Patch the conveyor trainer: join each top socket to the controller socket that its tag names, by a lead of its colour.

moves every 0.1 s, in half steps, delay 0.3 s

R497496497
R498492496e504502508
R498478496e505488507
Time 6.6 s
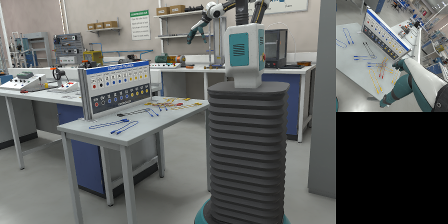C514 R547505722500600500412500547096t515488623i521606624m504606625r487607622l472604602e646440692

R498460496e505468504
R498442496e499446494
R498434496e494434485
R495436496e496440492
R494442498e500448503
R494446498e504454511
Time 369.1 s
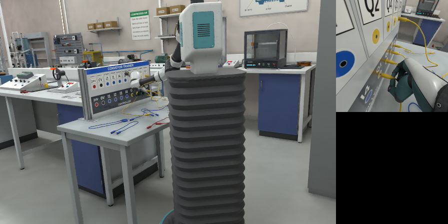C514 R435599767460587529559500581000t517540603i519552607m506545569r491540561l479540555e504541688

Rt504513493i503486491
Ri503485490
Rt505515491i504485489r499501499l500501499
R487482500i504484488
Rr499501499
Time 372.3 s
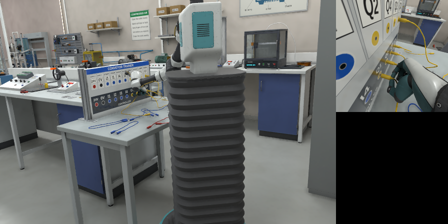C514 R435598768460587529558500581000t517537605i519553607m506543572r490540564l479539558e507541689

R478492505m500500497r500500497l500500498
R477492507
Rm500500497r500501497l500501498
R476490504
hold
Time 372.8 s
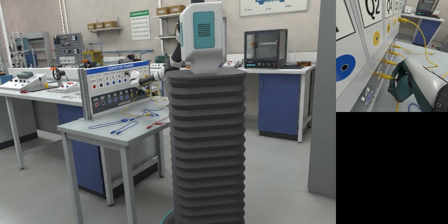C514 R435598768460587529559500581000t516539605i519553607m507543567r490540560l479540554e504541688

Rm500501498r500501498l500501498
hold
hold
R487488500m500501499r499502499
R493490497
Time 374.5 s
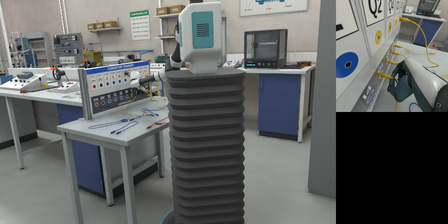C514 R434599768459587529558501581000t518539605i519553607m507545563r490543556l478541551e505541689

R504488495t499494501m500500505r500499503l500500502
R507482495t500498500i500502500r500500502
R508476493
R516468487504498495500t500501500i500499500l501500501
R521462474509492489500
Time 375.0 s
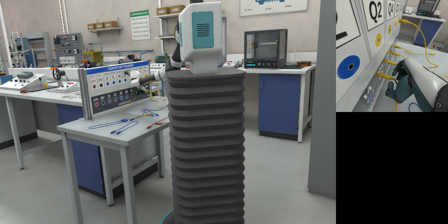C514 R434597767459587529558500581009t518530606i518564607m507543574r490540565l478540558e506541689

R535460454512486482500
R550458432513484474500
R565472416508484468500
R575494414499488466500
R569508427485492467500
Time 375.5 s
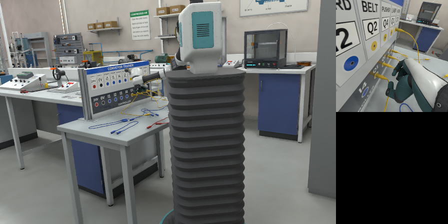C514 R438591763463588531554493584008t518531606i518564607m507543574r490540566l479540559e515539694

R551504446473496470500
R533498460466498472500
R523502465463502475500
R524510460460504476500
R527510457462504477500
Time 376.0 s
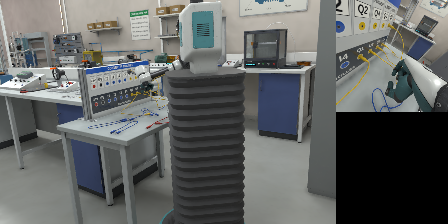C514 R455589745485596522543486589008t518531606i518564607m507543574r490540566l479540559e530532700

R529508454463502475500
R530506453463502475500
R532506451462500477500
R533504450462502477500
R535504451462502477500
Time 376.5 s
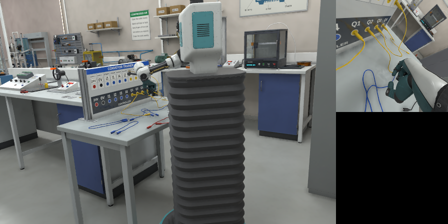C514 R462592734505600493544505590008t518531606i518564607m507543574r490540566l479540559e528524706

R533504450461502479500
R533504450461504481500
R533506452463506483500
R530506457466506485500
R525504463472506490500
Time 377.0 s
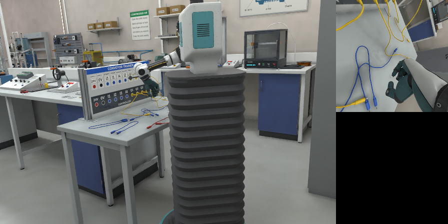C514 R470594722522590462547524585008t518531606i518564607m507543574r490540566l479540559e526520708

R516502474479504494500
hold
R502498494
hold
hold
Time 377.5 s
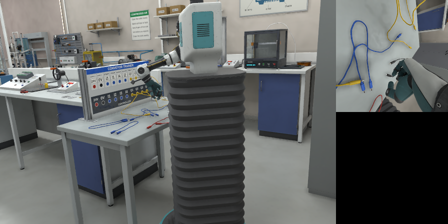C514 R476595713527577442554538575008t518531606i518564607m507543574r490540566l479540559e526518709

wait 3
R498498499
hold
hold
R501496498
hold
B500500501
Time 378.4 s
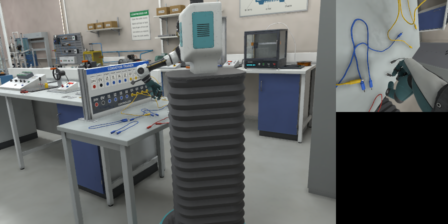C514 R476595713528576441554538575008t518531606i518564607m507543574r490540566l479540559e526519708

B497498508
B492494521
B485490536
B480485550
B476482560
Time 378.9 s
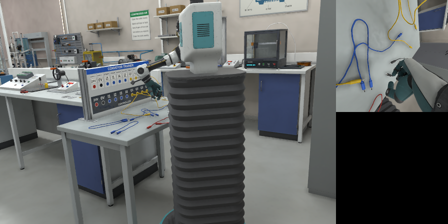C514 R476595713528576442553538576008t518531606i518564607m507543574r490540566l479540559e525519708

B473479569
B470478574
B470477576
B471478575
B474479569
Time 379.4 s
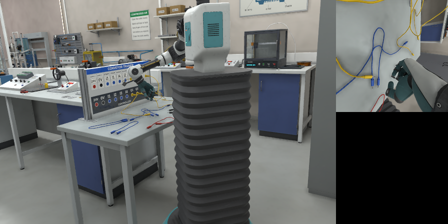C514 R463595709538576448539538584008t518531606i518564607m507543574r490540566l479540559e513519714

B477482560
B481486549
B486490535
B492494520
hold
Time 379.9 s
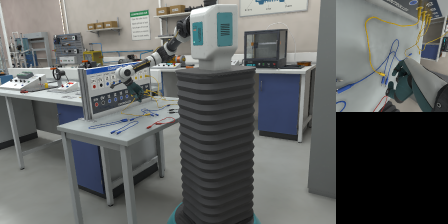C514 R448595701550576459516538591008t518531606i518564607m507543574r490540566l479540559e494519717

hold
hold
hold
hold
R502498501496494499500
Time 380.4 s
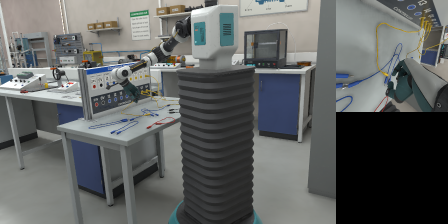C514 R444595697553576463510538592008t518531606i518564607m507543574r490540566l479540559e489519718

R501500498490486500500
R501502498484476497500
R498502499480468496500
R498504499477464497500
R498504499477464497500
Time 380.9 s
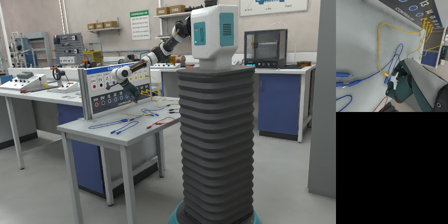C514 R444595697555575463506541591008t518531606i518564607m507543574r490540566l479540559e489519718

R501504498477464497500
R501502498476464498500
R501502498476462498500
R501502498477462500500
R501504496478462498500
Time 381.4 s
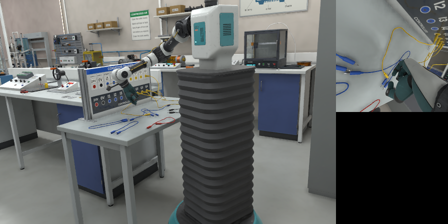C514 R444597698566567466486555582008t518531606i518564607m507543574r490540566l479540559e490520717

R503504497478462498500
R503504497478462498500
R501502498477462500500
R503502497477462500500
R503500497480462499500
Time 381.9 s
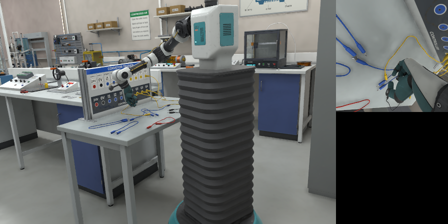C514 R445598698577560477463571560008t518531606i518564607m507543574r490540566l479540559e490520717

R504500495480462499500
R504500495480462499500
R504502495480462499500
R504502495480462499500
R504502495480460499500
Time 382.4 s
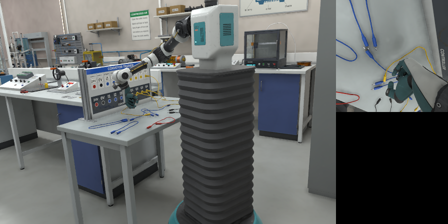C514 R445599698582556492449579533008t518531606i518564607m507543574r490540566l479540559e490520718

R504500495480460499500
R504500495480462499500
R505500494480462499500
R507502495480460499500
R507502495480460499500
